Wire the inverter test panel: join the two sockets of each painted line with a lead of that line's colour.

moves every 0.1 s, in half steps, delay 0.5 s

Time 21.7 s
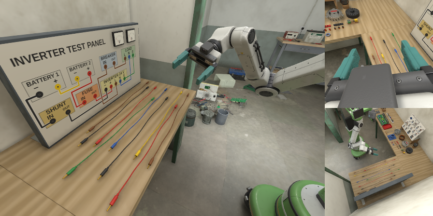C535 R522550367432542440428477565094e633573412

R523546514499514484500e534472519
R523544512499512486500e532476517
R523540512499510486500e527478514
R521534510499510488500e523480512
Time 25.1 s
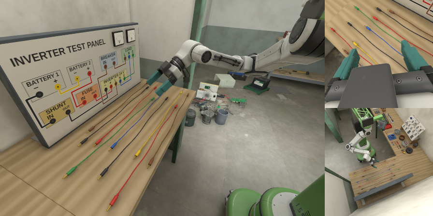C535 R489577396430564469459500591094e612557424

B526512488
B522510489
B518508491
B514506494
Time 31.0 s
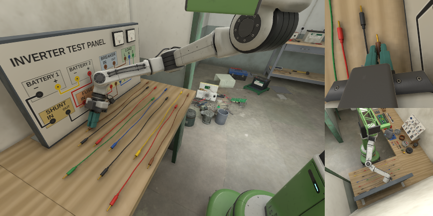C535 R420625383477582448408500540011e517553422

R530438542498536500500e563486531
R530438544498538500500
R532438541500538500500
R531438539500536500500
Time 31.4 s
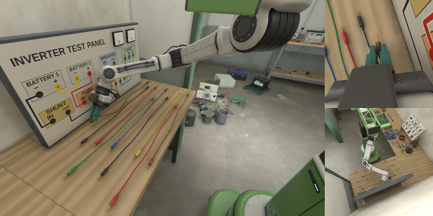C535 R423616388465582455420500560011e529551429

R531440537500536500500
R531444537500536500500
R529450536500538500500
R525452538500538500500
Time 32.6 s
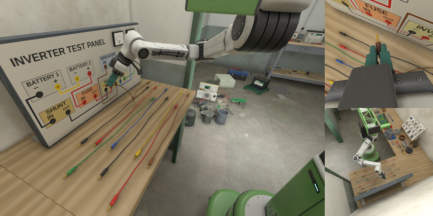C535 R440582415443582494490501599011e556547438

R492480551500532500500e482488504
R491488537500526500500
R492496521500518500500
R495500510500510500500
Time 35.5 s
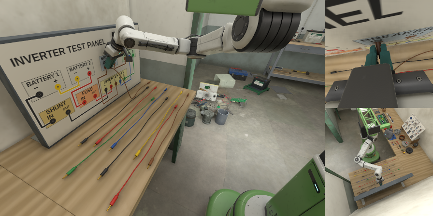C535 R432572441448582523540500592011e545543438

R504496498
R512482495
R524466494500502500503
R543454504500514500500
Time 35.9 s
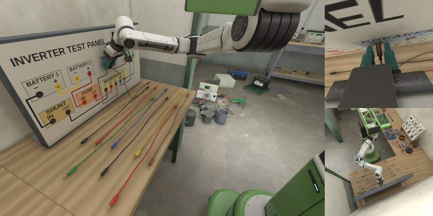C535 R431572441447582523540500592025e545542438

R558456523498526500500
R565478551500534500500e539494507
R564508573500538498500e542506502
R559532583500540498500e538518497
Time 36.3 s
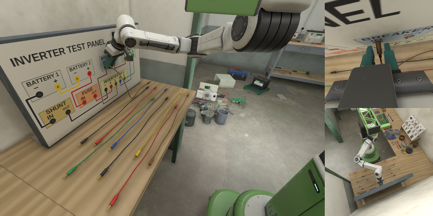C535 R433568440447581524541500591025e547541439

R551546584500540500500e529528491
R545554580500538500500e521532488
R541558581500538500500e513530489
R539562581500540500500e505530488
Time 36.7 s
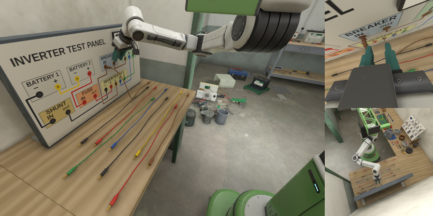C535 R446564450454582535560500580028e555540440

R539564581502540500500e499528488
R537566581502538500500e495526486
R537568583500538500500e489524487
R535568583500538500500e481520490
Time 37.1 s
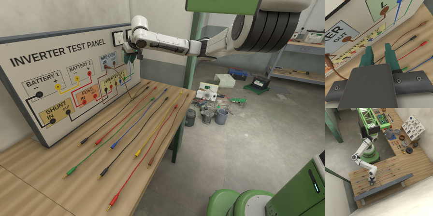C535 R456575467465582546580501560028e560546438

R535570581500538500500e475518490
R535570581502538500500e467514491
R535568581502538500500e459508489
R535570581500536500500e449504490
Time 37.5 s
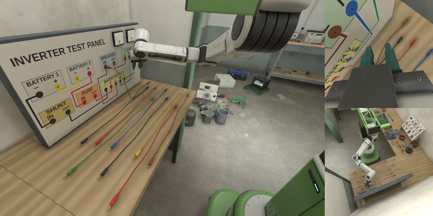C535 R464589485480582554594500534028e559552435

R531570578500534502500e437500489
R526562564500530502500
R518548549500526500500
R511532531500518500500
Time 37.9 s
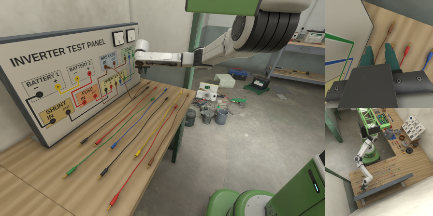C535 R472604502496582558600500507028e552555433

R504518518502510500500
R501508506502504502500
R498502500500502502500
hold
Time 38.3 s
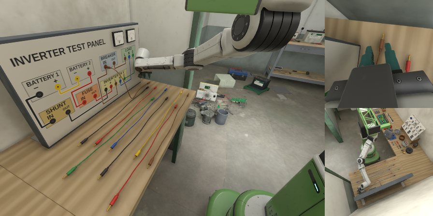C535 R478618516509582556599500484028e538554431

R500498500500500500500
R500500500
R500502498500506500500
R500506496500514500500
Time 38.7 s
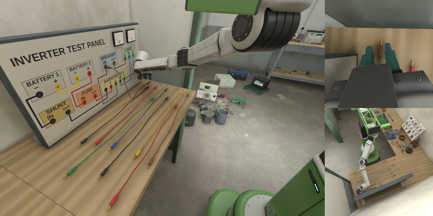C535 R479620519512582556598500479028e533554429

R502520496500522498500
R501536492498524498500e413488463
R499540490e421488467
R500522500502506500500e448486474
R498510502502502502500e471488490
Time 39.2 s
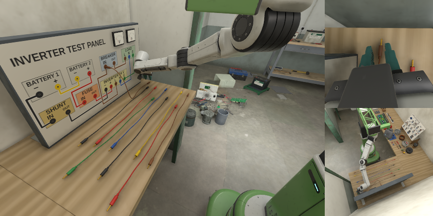C535 R479621518514582556597501476028e530554428

R500504504e488488503
Re496492504
R504502502
hold
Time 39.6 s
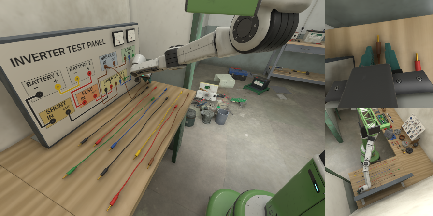C535 R479628517521582553593499464028e515551421

R502500500500502500473
hold
R500500498500500498500
hold
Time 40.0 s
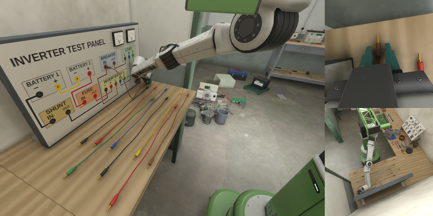C535 R479629518521582554593500463028e514549421

hold
hold
hold
hold
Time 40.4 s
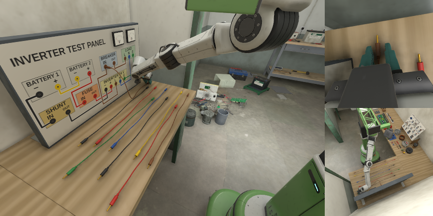C535 R479629518521582554593501463028e514549422

hold
hold
hold
hold
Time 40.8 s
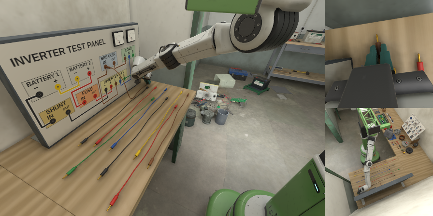C535 R479629518521582554593500463010e514549422

hold
R500502500
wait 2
R502490498e535480537
R502472502e555462554
R506456528500494502500
R508456545498486500500
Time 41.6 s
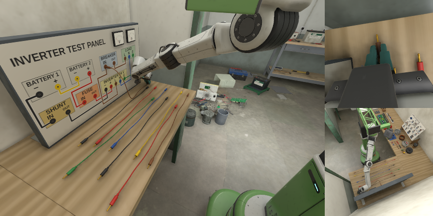C535 R479629518521582554593500463010e514549422

R507466532498480500500
R500472504500476500500e581468551
R499472488502474502500
R491470469500470502500
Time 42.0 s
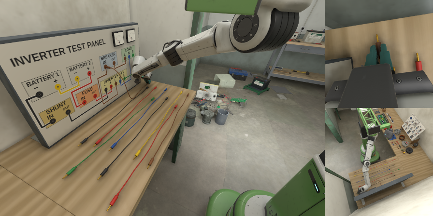C535 R479626518521582554593500463010e521544429

R488468455500466500500
R487470441500462500500
R484472433498462500500e576462520
R484470427498462500500e564462517
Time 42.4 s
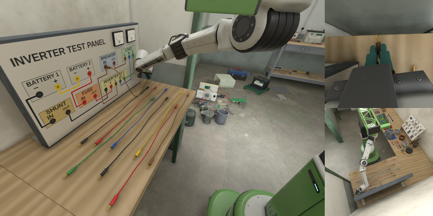C535 R480619523513582556598500478010e533538436

R482470425498462500500e555466511
R479472421500462500500e547470508
R479472419500462500500e539470507
R477474418498462500500e531470505
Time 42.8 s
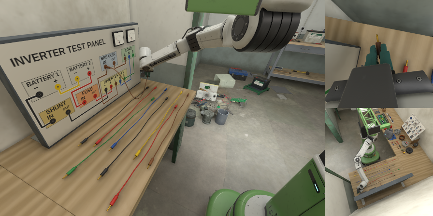C535 R477612513498582558600500503010e551530443

R475474418498462500500e524472504
R473474418500462500500e520476502
R471476416500462500500e516480501
R469478416500462500500e506478501
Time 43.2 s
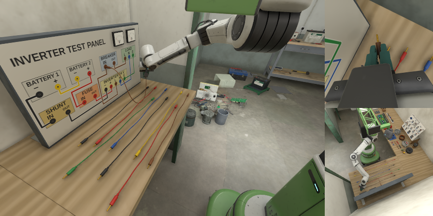C535 R473606497482582555595500531010e561524445

R467480417498462500500e498478502
R463484419498462500500e490482503
R457486423500462500500e480482502
R450498430500462500500e470490501
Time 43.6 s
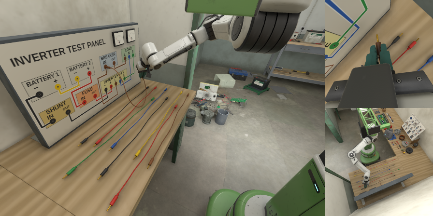C535 R468600479468582548583500556010e566518445

R441506441500464500500e456498500
R440522461498472500500e450510498
R444528485500480500500e450512496
R460526499500486500500
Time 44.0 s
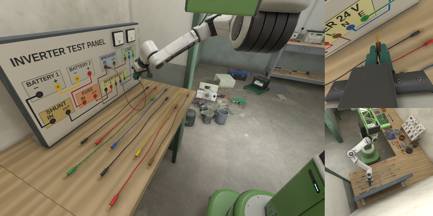C535 R461597462456582537564500576010e564514445

R474520504
R488512505
hold
hold
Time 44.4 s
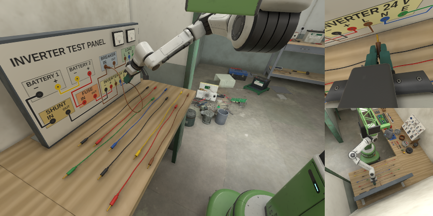C535 R448599451449582525545500589010e554515445

hold
hold
hold
hold
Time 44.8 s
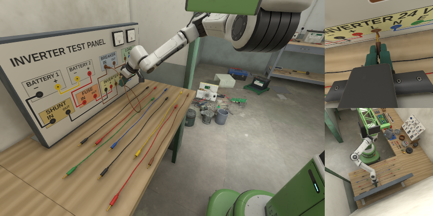C535 R443603452448582523541500591010e551517445

R500498500
hold
hold
hold
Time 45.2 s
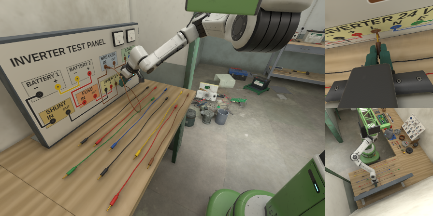C535 R443603452448582523541500591010e551517445

hold
R496500500500498502500
R488500503
R484500505
R483500508
R483500508
R483500508
R483500508502498502500
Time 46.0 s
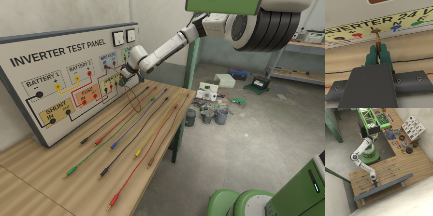C535 R443603452447582523540501592010e550517444

R485498507502498504500
R483498508
R481498510502500504500
hold
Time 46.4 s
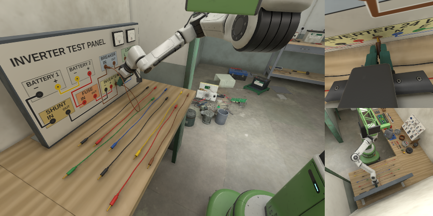C535 R439603453447582523540501592010e547517444

R487498507503500506500
hold
hold
R492498505502500502500
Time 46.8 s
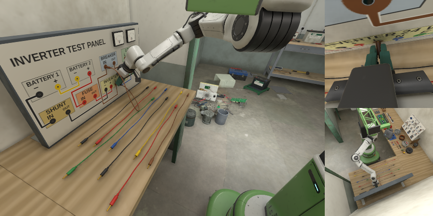C535 R437603454447582522539501592010e545518444

R498498502500500500514
R498498500
hold
hold
